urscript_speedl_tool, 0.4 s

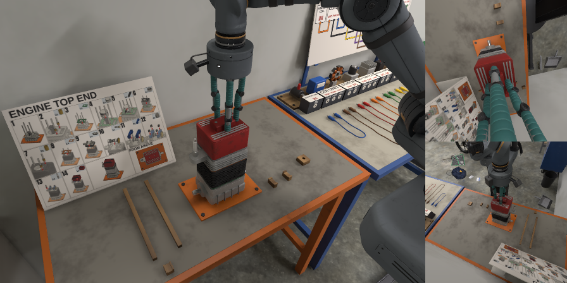R 45 415 580, 2 100 1, 87 -2 -49, 40. Base. Camera 684, 1 65 76, 100 -2 0

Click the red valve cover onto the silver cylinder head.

speedl(in_tool([0.000, -0.002, 0.025, 0.00, 0.00, 0.00]), a=5)
rq_move(193)
set_base([0.000, 0.000, 0.000])
